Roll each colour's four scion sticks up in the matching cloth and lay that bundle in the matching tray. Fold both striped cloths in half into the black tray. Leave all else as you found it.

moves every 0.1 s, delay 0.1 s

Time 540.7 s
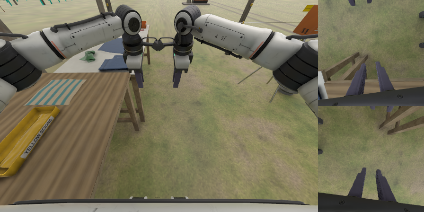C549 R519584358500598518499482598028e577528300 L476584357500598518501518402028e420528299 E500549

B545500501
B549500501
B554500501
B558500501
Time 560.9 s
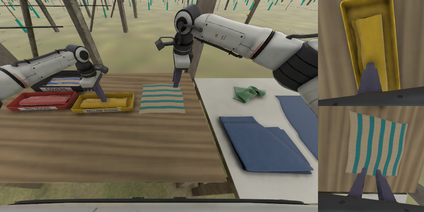C549 R519584358500598518499482598028e576528298 L418612355500600501506501400000e392541284 E500549

L500502492
L500502493
L500502492
L500502492
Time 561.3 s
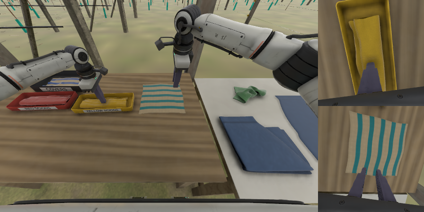C549 R519584358500598518499482598028e576528298 L419613352500600501506501400000e390541282 E500549

L500502492
L500502492
L500502492
L500502492
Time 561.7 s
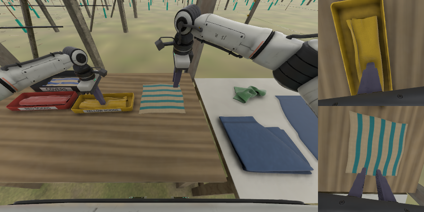C549 R519584358500598518499482598028e576528298 L419612349500600501505501400000e387541280 E500549

hold
hold
hold
L500502496
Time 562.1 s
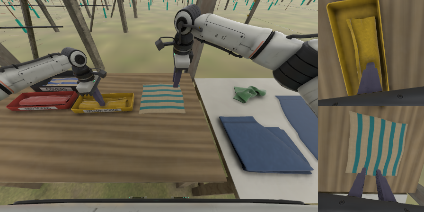C549 R519584358500598518499482598028e576528298 L419613347500600500505500400000e386541279 E500549

L500502493
L500502491
L500502491
L500502492
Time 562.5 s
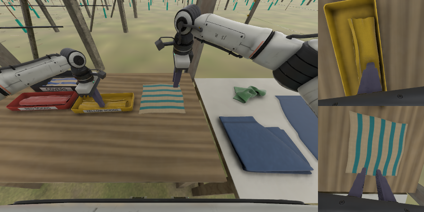C549 R519584358500598518499482598028e576528298 L419613345500600501505501400000e384542277 E500549

L500502492
hold
L500503498
hold
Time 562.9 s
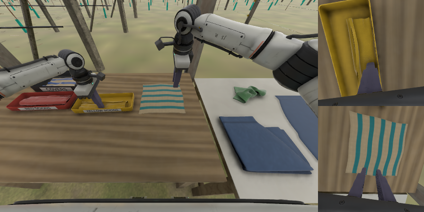C549 R519584358500598518499482598028e576528298 L419612342500600501505501400000e383542276 E500549

hold
L500499499
L500496499
L500493500
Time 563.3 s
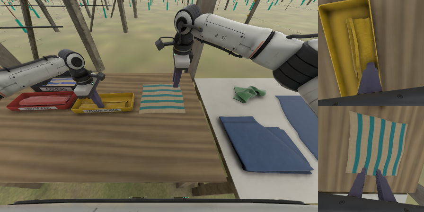C549 R519584358500598518499482598028e576528298 L419612342500600500505500400000e383541276 E500549

L500489501500500500510e501492502
L501487503500500500509
L503486504500500500518
L505484505
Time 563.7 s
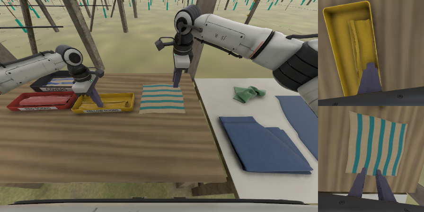C549 R519584358500598518499482598028e576528298 L420608343500600500506500400010e384539277 E500549

L507480507500500500518
L510478509
L511478509
L506487506
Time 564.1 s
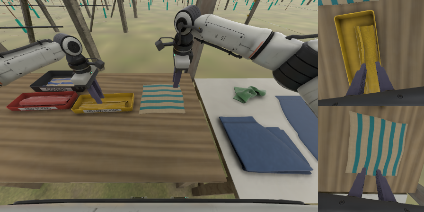C549 R519584358500598518499482598028e576528298 L423599346500600500505500400028e388535281 E500549

L502496502
hold
L500500500
R500501501 L503500502
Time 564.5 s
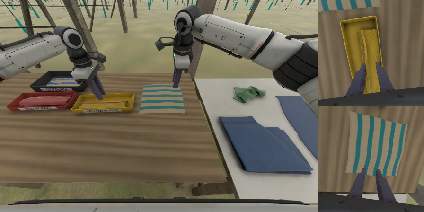C549 R519584358500598518499482598028e576528298 L424596347500600500505500400028e388535281 E500549

R502507504499500500500 L521500509501500500500
R505513508498500500500 L541500516502501500500
R506516510497500500500 L549501519503501500500e532497521
R506516510497500500500 L548501519503501500500
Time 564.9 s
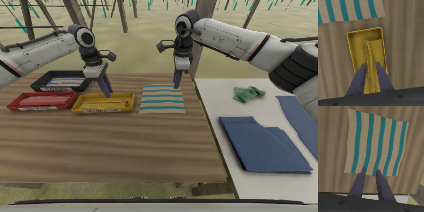C549 R521589361500599515499485599028e574530298 L439597353500600502505502400028e398535288 E500549

R504516508497500500500 L545500517503502500500
R504515508498500500500 L542500516503502500500
R504515507499500500500 L539501514503501500500
R504515506499500500500 L537504512
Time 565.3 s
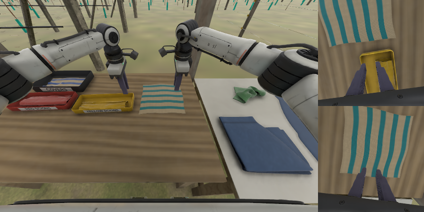C549 R523597364500599510499490599028e571534299 L460597361500600507502507400028e413535296 E500549

R504514506 L535508512502501500500
R504514506499500499500 L534512511
R503514505 L531514509
R502514504 L527516509
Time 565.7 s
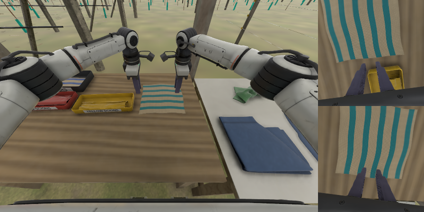C549 R525603367500600509499491600028e568537300 L474602365500600508502508400028e429537299 E500549

R502515504500500500500 L521518507501501500500
R502517504 L517518505
R500519503499500500500 L512519504
R500520503 L510521503499500500500
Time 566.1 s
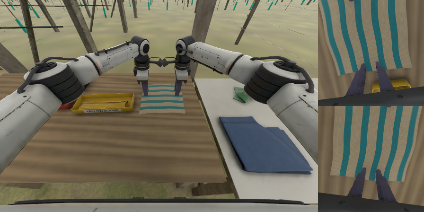C549 R525610368500600508499492600028e566540300 L481610367500600508501508400028e439541300 E500549

R500518502499500500500 L506518502
R501513501 L503513501
R499509501 L500509501
R499507500 L500507500
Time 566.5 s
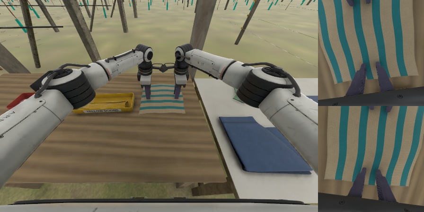C549 R525616369500600507499493600028e563543300 L482616368500600507501507400028e444544299 E500549

R500505499499500500500 L500505498499500500500
R501503497498500500500 L500503497498500500500
R500502493497500500500 L500503493497500500500e499498500
R500502490497500500500 L500503489496500500500
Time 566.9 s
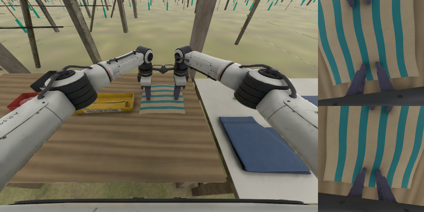C549 R525617367500600504499496600028e563544300 L483617366500600504501504400028e444544299 E500549

R501502490497500500500 L499503490496500500500
R501502492496500500500 L500503492497500500500
R500502495 L500503495498500500500
hold
